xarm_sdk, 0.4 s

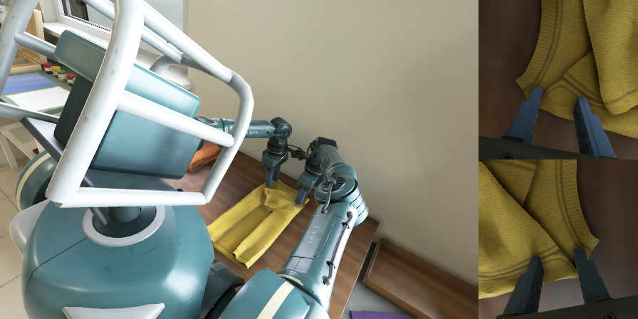R 624 -63 17, -1 7 -100, 100 1 -1, 35. L 622 60 20, 0 -8 -100, -100 -1 0, 36. Base. Camera -99 -248 614, 70 45 -56, 60 -79 12
right.set_servo_cartesian([623.7, -63.4, 17.4, -179.7, -4.0, 90.7])
right.set_gripper_position(267)
left.set_servo_cartesian([622.5, 60.0, 20.3, 179.9, -4.3, -89.4])
left.set_gripper_position(278)
base.move(0.0, 0.0, 0.0)

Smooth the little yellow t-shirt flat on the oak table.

right.set_servo_cartesian([623.6, -62.8, 12.4, -179.7, -3.9, 90.8])
left.set_servo_cartesian([622.3, 59.8, 14.0, 179.8, -4.3, -89.5])
